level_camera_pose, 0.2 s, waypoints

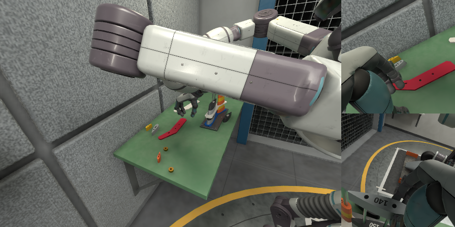R 241 352 943, 15 97 21, 82 -1 -57, 21, tips 21 39 152, 34 81 154, 9 80 153. L 62 432 761, 6 99 11, 87 0 -50, 37, tips 22 -29 153, 34 -86 155, 9 -87 154. Base. Camera 1422, -4 49 87, 100 8 0
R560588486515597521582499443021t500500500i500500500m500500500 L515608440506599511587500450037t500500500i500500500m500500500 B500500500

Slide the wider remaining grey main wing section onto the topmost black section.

R560589486515597521582499443006t504531488i498483495m499486494
